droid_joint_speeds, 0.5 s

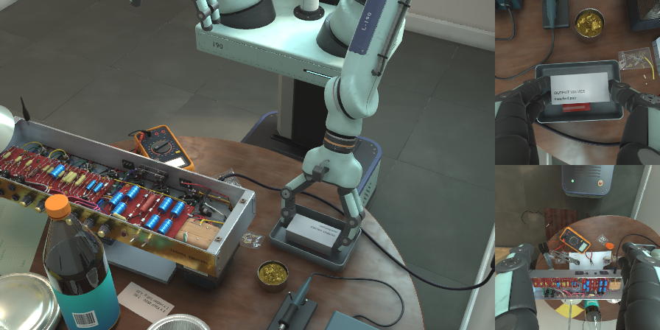R joints -26 23 7 84 -51 102 -86, 528 -66 358, 0 0 -100, 0 100 0, 152, tips 0 -92 177, 15 90 178, -15 90 178. L joints 3 34 -11 109 -42 12 108, 668 336 36, 43 0 -90, 0 -100 0, 95, tips 0 63 177, 15 -55 178, -15 -55 178. Torso joints 412. Camera 1426 608 949, -64 -36 -68, -48 88 -1

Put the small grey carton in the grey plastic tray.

[0.00, 0.00, 0.00, 0.00, 0.00, 0.00, 0.00, 0.00, 0.000, 0.000, 0.000, 0.000, 0.000, 0.000, 0.000, 0.000, 0.000, 0.01, -0.07, 0.05, 0.00, 0.01, 0.09, -0.06, 0.34, 0.000, 0.020, -0.001, 0.000, -0.017, 0.000, 0.000, -0.015, 0.000, 0.000]
